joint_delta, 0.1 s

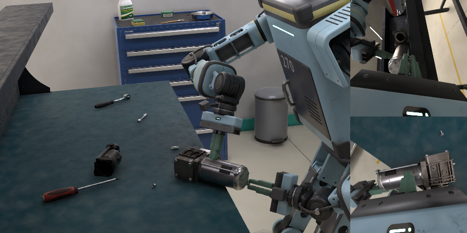R joints 82 11 -90 113 -138 81 55, 372 83 85, 31 31 -90, 72 -69 2, 0. L joints -10 41 -36 110 15 28 67, 270 131 2, 71 -70 1, 26 25 -93, 7. Torso joints 468. Base. Camera 655 1385 697, -13 -93 -34, -99 15 -5

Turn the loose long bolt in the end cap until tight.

R495498494489498494497500 L479475540497409494353493 B500500500
